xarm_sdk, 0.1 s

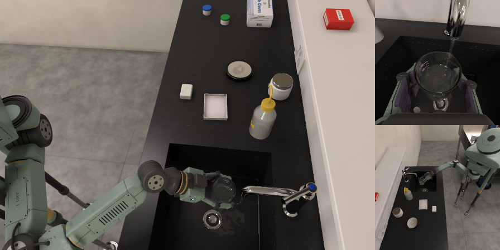R 618 -504 24, 66 -49 -57, -59 -81 0, 68. Camera 389 -674 796, 31 47 -82, 80 -60 -5
arm.set_servo_cartesian([618.1, -504.4, 24.1, 179.9, -55.1, -36.3])
arm.set_gripper_position(485)

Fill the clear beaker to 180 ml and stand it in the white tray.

arm.set_servo_cartesian([625.5, -460.0, 47.2, 179.8, -55.1, -34.0])
arm.set_gripper_position(429)
